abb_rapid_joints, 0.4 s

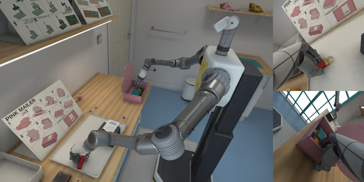R joints 17 53 -22 105 83 -63 -69, 582 -320 39, 31 3 -95, 2 100 4, 56, tips 13 15 134, 25 87 135, 6 87 135, -11 87 131. L joints 39 69 -67 82 45 -31 55, 680 539 22, 1 0 -100, -99 -15 -1, 22, tips 15 -27 134, 25 -66 135, 7 -66 135, -11 -64 132. Torso joints 820. Base. Camera 293 1006 851, 19 -81 -55, -96 -27 7
T_ROB_R: MoveAbsJ [17.4,52.7,-21.8,104.6,82.9,-63.5,-69.3], vmax, fine, tool0;
T_ROB_R: g_MoveTo 56.1;
T_ROB_R: Set_thumb [12.7,14.7,134.3];
T_ROB_R: Set_index [24.8,87.0,135.4];
T_ROB_R: Set_middle [6.5,87.0,135.3];
T_ROB_R: Set_ring [-11.5,87.4,131.4];
T_ROB_L: MoveAbsJ [39.2,69.4,-67.1,81.6,44.9,-31.3,55.0], vmax, fine, tool0;
T_ROB_L: g_MoveTo 22.4;
T_ROB_L: Set_thumb [14.7,-27.1,134.5];
T_ROB_L: Set_index [24.8,-66.0,135.1];
T_ROB_L: Set_middle [6.7,-65.6,135.1];
T_ROB_L: Set_ring [-11.1,-63.7,131.8];
Set_torso [819.6];
Set_base [0.0,0.0,0.0];

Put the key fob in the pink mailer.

T_ROB_R: MoveAbsJ [17.5,52.3,-22.9,104.3,81.0,-63.3,-68.9], vmax, fine, tool0;
T_ROB_R: g_MoveTo 57.7;
T_ROB_R: Set_thumb [12.3,14.9,134.3];
T_ROB_R: Set_index [28.0,89.8,135.5];
T_ROB_R: Set_ring [-11.5,87.5,131.4];
T_ROB_L: MoveAbsJ [39.8,70.6,-66.8,83.3,45.7,-32.5,54.9], vmax, fine, tool0;
T_ROB_L: g_MoveTo 6.7;
T_ROB_L: Set_thumb [16.6,-42.4,130.6];
T_ROB_L: Set_index [23.9,-61.1,133.4];
T_ROB_L: Set_middle [6.6,-62.2,134.0];
T_ROB_L: Set_ring [-11.1,-61.3,130.8];
Set_base [0.1,0.1,0.0];
